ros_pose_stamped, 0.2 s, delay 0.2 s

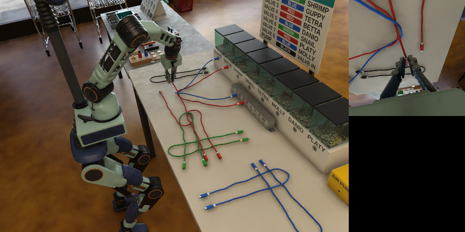R 414 169 82, -3 34 -94, -100 -8 0, 13. Base. Camera 72 -1158 929, 19 75 -63, 94 -33 -10
pose: {position: {x: 0.4142, y: 0.1692, z: 0.0819}, orientation: {x: -0.724, y: 0.667, z: 0.127, w: 0.118}}
gripper: {position: 0.0135}
base: {forward: 0.0000, left: 0.0000, turn_left: 0.000}

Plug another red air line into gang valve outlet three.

pose: {position: {x: 0.4138, y: 0.1692, z: 0.1031}, orientation: {x: -0.724, y: 0.667, z: 0.129, w: 0.118}}
gripper: {position: 0.0000}
